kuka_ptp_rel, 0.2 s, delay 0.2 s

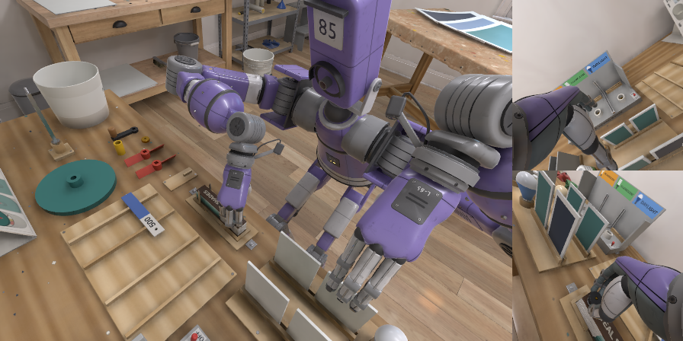R joints 143 42 -93 131 -108 70 -115, 456 -29 64, -1 0 -100, 87 50 -1, 20, tips 15 27 124, 24 62 125, 6 63 125, -10 41 64. L joints 155 55 -67 100 88 -106 44, 499 248 299, 0 0 -100, -100 0 0, 96, tips 15 12 123, 21 -106 124, 4 -106 125, -13 -107 122. Torso joints 251. Base. Camera 741 255 632, -54 -46 -71, -69 72 7

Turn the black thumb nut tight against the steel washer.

R: PTP_REL {A1 1.38, A2 -5.98, A3 -1.20, A4 -1.88, A5 1.75, A6 9.31, A7 16.56}
R: GRIP(5.2)
R: SET_ring({ring_x 0.0, ring_y 0.0, ring_z -1.4})
L: PTP_REL {A1 -0.01, A2 0.03, A3 0.00, A4 -0.03, A5 0.00, A6 0.02, A7 -0.05}
